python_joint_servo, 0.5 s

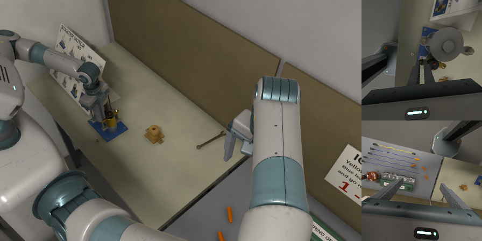R joints -7 122 26 114 -54 91 -146, 424 -429 537, 0 0 -100, 0 100 0, 128. L joints 68 63 -90 128 70 -81 -7, 442 315 130, 0 0 -100, 96 28 0, 12. Torso joints 881. Base. Camera 11 -585 1202, 47 45 -76, 69 -72 1
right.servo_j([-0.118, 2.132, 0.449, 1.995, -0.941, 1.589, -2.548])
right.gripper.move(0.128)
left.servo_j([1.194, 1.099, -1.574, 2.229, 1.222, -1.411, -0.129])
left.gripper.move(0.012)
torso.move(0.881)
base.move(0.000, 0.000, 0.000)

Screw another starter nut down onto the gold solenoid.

right.servo_j([-0.119, 2.134, 0.450, 1.993, -0.940, 1.589, -2.549])
left.servo_j([1.281, 1.095, -1.692, 2.226, 1.225, -1.355, -1.434])
left.gripper.move(0.000)
